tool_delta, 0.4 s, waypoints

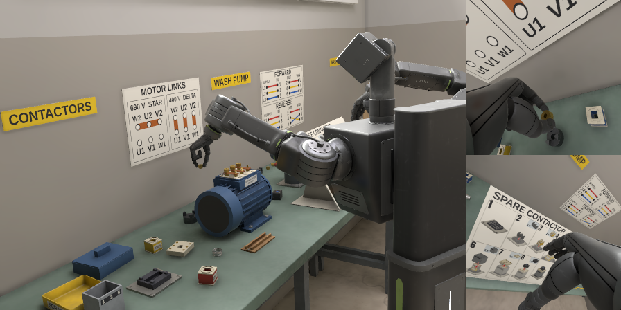R 441 298 1612, 0 100 0, -50 0 87, 81, tips 13 -10 103, 18 89 104, 3 90 105, -11 90 102, -24 88 86. L -143 415 1610, 0 100 0, 99 0 -11, 5, tips 13 -27 104, 13 -53 105, 6 -37 55, -8 -35 49, -18 -34 45. Base. Camera 599, -2 23 97, 100 7 0

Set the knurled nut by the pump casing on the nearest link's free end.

R500500500 L488530435500500520495t500495499i501506499m500500500r500499499l500500500 B500500500
